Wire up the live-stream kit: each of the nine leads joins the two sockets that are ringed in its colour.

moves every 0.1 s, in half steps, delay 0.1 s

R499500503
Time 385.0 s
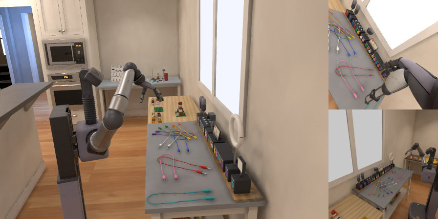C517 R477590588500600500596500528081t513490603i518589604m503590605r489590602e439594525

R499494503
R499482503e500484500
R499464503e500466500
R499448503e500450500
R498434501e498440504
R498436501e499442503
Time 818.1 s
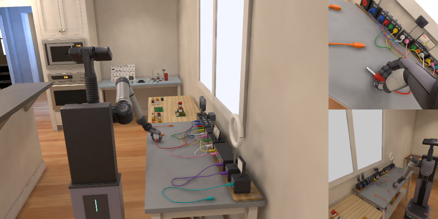C517 R478692691500598520600500498019t513523605i518555605m503555605r490556602e429582667

Rt500506500i500495500m500495500r500495500
R497500499t500506500i500493500m500495500r500495500
R497498499t500501499i500493499m500499500r500495500
R497496499t500507497i499496498m500499499r500495500
R497486499t502518493i499492496m500496498
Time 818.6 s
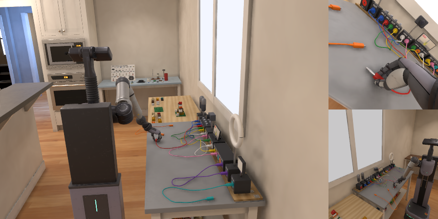C517 R478692691500598519600500498011t512526605i518549606m503551605r490547602e429582667

R500472500t504528488i499488494m500493497
R506450494500504500500t503525489r500496498e491462477
R518432487500512500500t502518493i499488496m500494498e515442467
R546426468500534500500e555432460
R575432450500554500500t501519493m501495498r501498499e594434458
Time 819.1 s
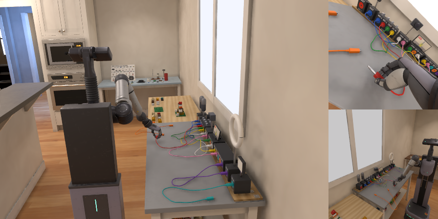C517 R481682690502598520600500491008t514530604i517552606m503550605r489545602e431573662

R595444433500568500500
R601450428498574501500
R603452427498576501500
R602452425498576501500
R603454427498576501500
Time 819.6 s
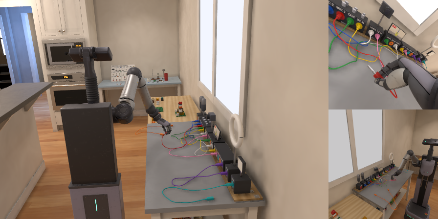C517 R503672676511598516582501443008t514530604i517552606m504550605r490545602e455564652

R601454428498574501500
R590460436498566501500t501520492i500486495
R573466447499554498500t501519492i500487495
R545478466499534498500t501520492i500486495e527504486
Rt501519492i500487495
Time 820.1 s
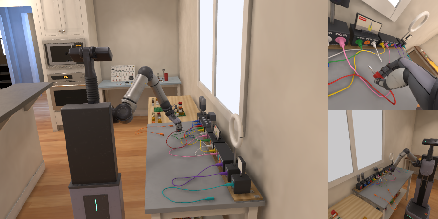C517 R520664663516598510550500413008t514530604i517552606m504550605r490545602e469563643

hold
hold
hold
hold
hold
B504500500
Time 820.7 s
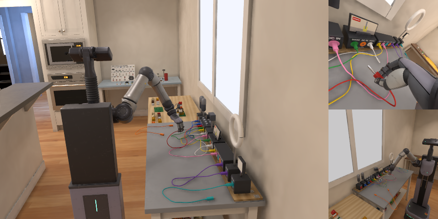C517 R521664663516598509548500412008t514530604i517552606m504550605r490546602e469564644

B512500500
B521500500
B529500500
B536500500
B543500500
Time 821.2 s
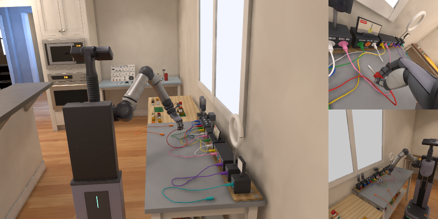C517 R521663674516598509548500412008t514530604i517552606m504551605r490546602e468564656

B550500500
B556499500
B561499501
B565500501
B568500500
